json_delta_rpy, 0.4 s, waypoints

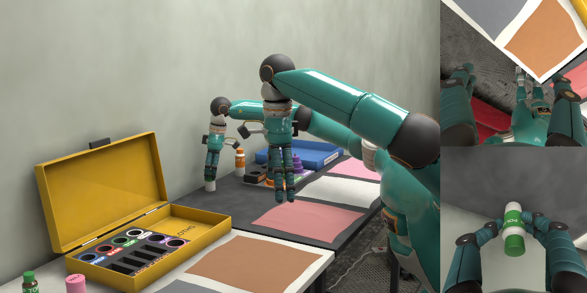R 598 -489 63, 17 -3 -98, 17 98 0, 28, tips 0 -24 145, 12 19 146, -12 23 146. L 502 208 246, 0 0 -100, 0 -100 0, 126, tips 0 75 145, 12 -74 147, -12 -74 147. Base. Camera 708 1255 597, -8 -97 -24, -100 9 -3

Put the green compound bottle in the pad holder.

{"right": {"position": {"x": -10.6, "y": -2.1, "z": 47.2}, "rotation": {"roll": 0.0, "pitch": -0.1, "yaw": 1.0}, "grip": 0.10, "thumb": {"thumb_x": 0.0, "thumb_y": 12.0, "thumb_z": -3.5}, "index": {"index_x": 0.0, "index_y": -9.1, "index_z": -2.6}, "middle": {"middle_x": 0.0, "middle_y": -9.6, "middle_z": -2.5}}, "left": {"position": {"x": -0.1, "y": 0.1, "z": 0.1}}, "base": {"forward": -0.1, "left": -0.1, "turn_left": 0.0}}
